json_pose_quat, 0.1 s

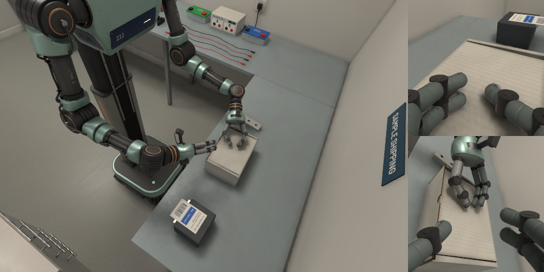R 512 -111 190, 43 83 -36, 68 -3 73, 50, tips 0 -34 145, 12 33 147, -12 33 147. L 586 15 113, 43 -82 -38, -90 -43 -8, 18, tips 0 18 145, 12 -17 146, -12 -17 147. Base. Camera 689 -538 882, -25 54 -81, 86 51 7
{"right": {"position": [0.512, -0.111, 0.190], "rotation": [0.053, -0.448, -0.693, -0.562], "gripper": 0.050, "thumb": [0.000, -0.034, 0.145], "index": [0.012, 0.033, 0.147], "middle": [-0.012, 0.033, 0.147]}, "left": {"position": [0.586, 0.015, 0.113], "rotation": [0.264, 0.692, -0.461, 0.488], "gripper": 0.018, "thumb": [0.000, 0.018, 0.145], "index": [0.012, -0.017, 0.146], "middle": [-0.012, -0.017, 0.147]}, "base": [0.000, 0.000, 0.000]}

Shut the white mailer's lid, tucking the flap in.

{"right": {"position": [0.514, -0.111, 0.189], "gripper": 0.051, "middle": [-0.012, 0.034, 0.147]}, "left": {"position": [0.586, 0.016, 0.110], "rotation": [0.265, 0.694, -0.461, 0.485], "gripper": 0.020, "thumb": [0.000, 0.019, 0.145], "middle": [-0.012, -0.022, 0.148]}}
